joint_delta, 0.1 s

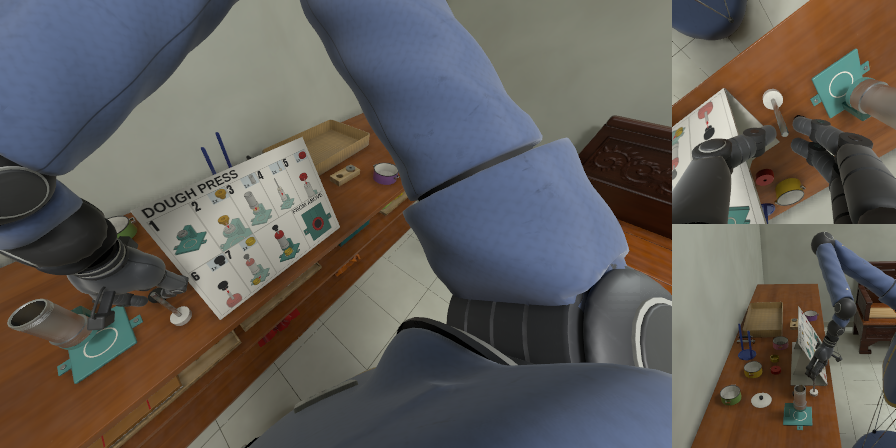R joints 123 4 -100 132 -68 0 153, 499 160 927, 31 12 -94, 36 90 24, 20, tips 0 -22 176, 15 21 178, -15 21 178. Torso joints 537. Base. Camera 124 -44 1353, 58 -36 -73, -52 -85 0

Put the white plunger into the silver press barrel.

R501497492500507494501492t500506498i500495498m500495498 B500500500
